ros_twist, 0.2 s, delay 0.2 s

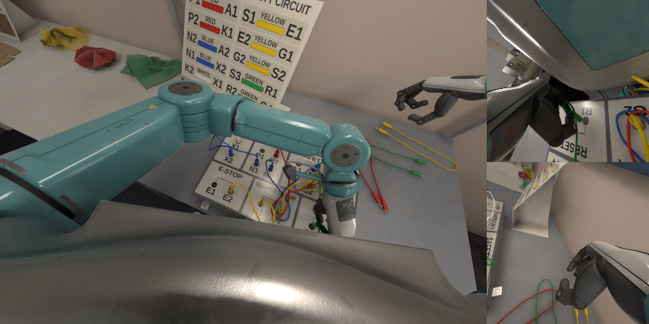R 499 -384 1009, -9 16 -98, 87 50 0, 9, tips 17 29 107, 18 64 107, 6 43 74. L 188 -175 928, -1 -6 -100, 91 40 -3, 0, tips 17 -36 107, 19 -53 109, 7 -45 63. Base. Camera 125 9 1355, 44 6 -90, 14 -99 0

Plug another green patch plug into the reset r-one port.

right_twist: {linear: {x: 0.000, y: 0.000, z: 0.000}, angular: {x: 0.00, y: 0.00, z: 0.00}}
right_gripper: {position: 0.010}
right_thumb: {thumb_x: 0.000, thumb_y: 0.000, thumb_z: 0.000}
right_index: {index_x: 0.000, index_y: 0.000, index_z: 0.000}
right_middle: {middle_x: 0.000, middle_y: 0.000, middle_z: 0.000}
left_twist: {linear: {x: 0.000, y: 0.001, z: -0.021}, angular: {x: 0.00, y: 0.03, z: 0.00}}
left_gripper: {position: 0.000}
left_thumb: {thumb_x: 0.000, thumb_y: 0.000, thumb_z: 0.000}
left_index: {index_x: 0.000, index_y: 0.000, index_z: 0.000}
left_middle: {middle_x: 0.000, middle_y: 0.000, middle_z: 0.000}
cmd_vel: {linear: {x: 0.000, y: 0.000}, angular: {z: 0.00}}
